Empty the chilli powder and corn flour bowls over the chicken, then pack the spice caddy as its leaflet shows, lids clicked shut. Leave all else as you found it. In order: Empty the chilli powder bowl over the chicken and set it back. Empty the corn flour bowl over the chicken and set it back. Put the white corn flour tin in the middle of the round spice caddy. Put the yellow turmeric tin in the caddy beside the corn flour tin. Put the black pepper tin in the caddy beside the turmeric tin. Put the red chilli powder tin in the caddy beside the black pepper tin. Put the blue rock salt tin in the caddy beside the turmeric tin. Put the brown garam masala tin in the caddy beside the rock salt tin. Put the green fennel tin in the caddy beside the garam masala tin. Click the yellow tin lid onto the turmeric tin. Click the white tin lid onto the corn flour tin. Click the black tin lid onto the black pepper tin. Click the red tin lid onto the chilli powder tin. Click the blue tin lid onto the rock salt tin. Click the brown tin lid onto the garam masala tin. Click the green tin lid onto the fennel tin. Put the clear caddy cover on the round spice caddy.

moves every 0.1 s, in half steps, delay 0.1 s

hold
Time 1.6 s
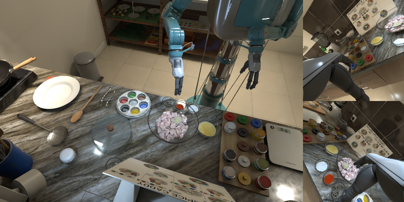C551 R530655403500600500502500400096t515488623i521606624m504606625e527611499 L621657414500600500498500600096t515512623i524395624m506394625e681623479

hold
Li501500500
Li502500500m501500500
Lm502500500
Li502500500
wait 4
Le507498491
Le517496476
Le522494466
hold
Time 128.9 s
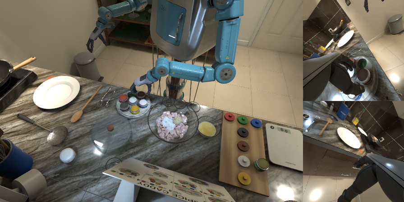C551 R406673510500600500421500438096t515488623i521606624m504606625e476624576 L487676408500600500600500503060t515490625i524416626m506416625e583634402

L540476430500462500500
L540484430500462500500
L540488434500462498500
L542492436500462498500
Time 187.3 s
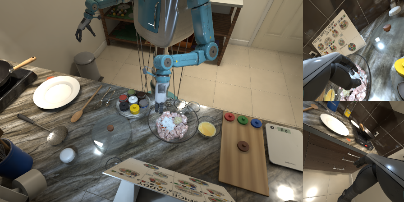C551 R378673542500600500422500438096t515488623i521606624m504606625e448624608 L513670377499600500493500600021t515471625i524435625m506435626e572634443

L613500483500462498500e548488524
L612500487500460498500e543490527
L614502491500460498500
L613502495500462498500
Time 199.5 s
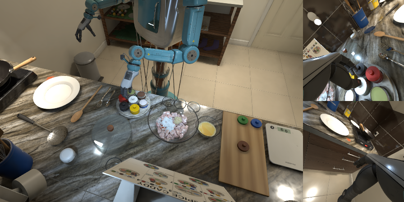C551 R378673542500600500422500438096t515488623i521606624m504606625e448624608 L472672401499600500532500595022t515472625i524435625m507435626e552638443

L604492454500468498500
L606494456500466498500
L608496458500466500500
L609498460500466500500
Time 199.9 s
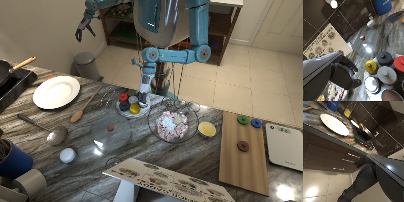C551 R378673542500600500422500438096t515488623i521606624m504606625e448624608 L495671392500600500508500600022t515472625i524435625m507435626e566636444

L609498462500466498500e555484511
L609498462500464498500e551484510
L609498464498464498500e547486516
L610500469498464498500e542488519
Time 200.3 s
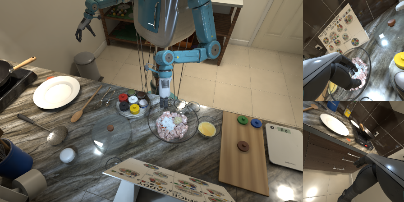C551 R378673542500600500422500438096t515488623i521606624m504606625e448624608 L518670384499600501483499599022t515472625i524435625m507435626e577633447

L612500471500462498500e538488519
L612500473500462500500e534488518
L612500473500462500500
L614500475500462498500
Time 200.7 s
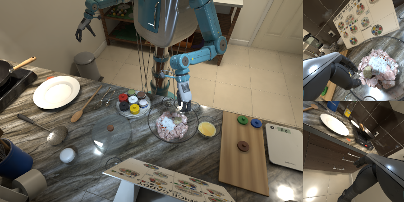C551 R378673542500600500422500438096t515488623i521606624m504606625e448624608 L542670378499600500457499590022t515472625i524435625m507435626e585631451

L613500479500462498500
L613502481498464498500
L613502483498464498500e521488511
L615502485500464498500e520488504
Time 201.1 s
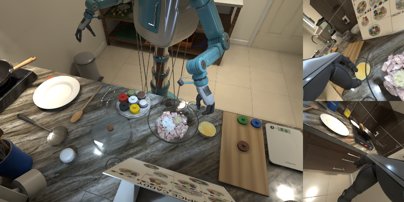C551 R378673542500600500422500438096t515488623i521606624m504606625e448624608 L566670373500600500434500575022t515472625i524435625m507435626e589629455

L615502485500464500500e516490502
L614504489500464500500e514490500
L614504489498466498500
L614506491498466498500
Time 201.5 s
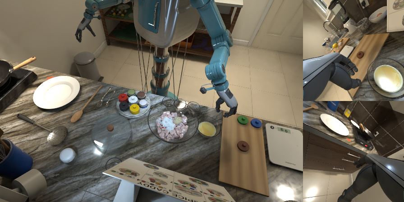C551 R378673542500600500422500438096t515488623i521606624m504606625e448624608 L590671371499600500417499556022t515472625i524435625m507435626e592626455

L614506493500466498500
L613508495500468498500
L615512497500470498500
L613516499500472498500e515480478
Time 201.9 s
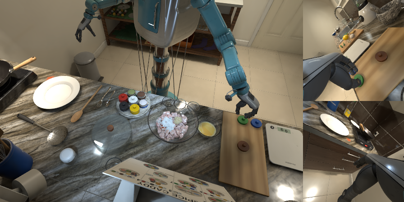C551 R378673542500600500422500438096t515488623i521606624m504606625e448624608 L614673370499600500406499534022t515472625i524435625m507435626e594624451

L606522502500474498500e513478473
L580528501498480498500
L548532502498486498500
L522522501
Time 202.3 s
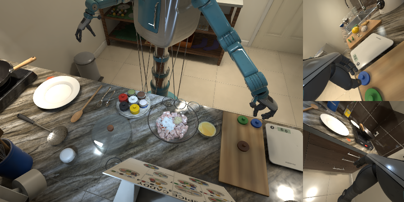C551 R378673542500600500422500438096t515488623i521606624m504606625e448624608 L634678370499600500402499517022t515472625i524435625m507435626e596621446

hold
hold
L498500500500500500500
hold
hold
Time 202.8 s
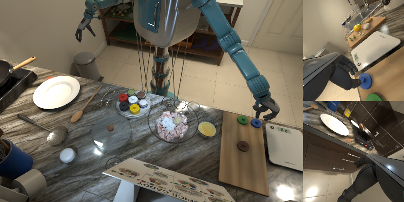C551 R378673542500600500422500438096t515488623i521606624m504606625e448624608 L635680370500600500401500516022t515472625i524435625m507435626e595621446

L500500500
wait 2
L500520500
L498540498
L498546498
L500540498
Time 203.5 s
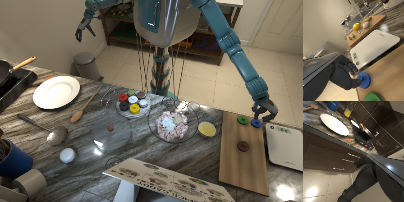C551 R378673542500600500422500438096t515488623i521606624m504606625e448624608 L635685370500600500401500516022t515472625i524435625m507435626e593622444

L500524500
hold
hold
Lt500496500i500503500m500504500
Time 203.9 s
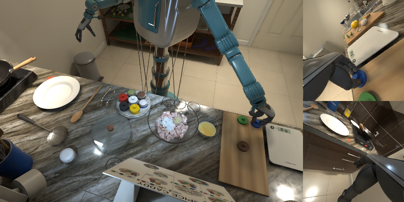C551 R378673542500600500422500438096t515488623i521606624m504606625e448624608 L635689370500600500401500516022t515472625i524435625m507435626e592622443

L500502500t500493500i500505500m500506500
Li500505500m500506500
Lt500493499i500505500m500506499
Lt500493499i500505500m500506499
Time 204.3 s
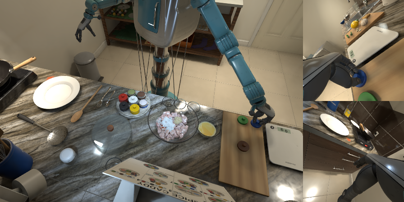C551 R378673542500600500422500438096t515488623i521606624m504606625e448624608 L635689370500600500401500516012t515467625i524440626m507441626e592622443

Lt500498499i500505500m500502499
Li500506499
Lt500497499i500503500m500502499
Lt501490498i499502499m500505499
Lt501484496i499504498m499507498
Lt502480494i498507497m499509496
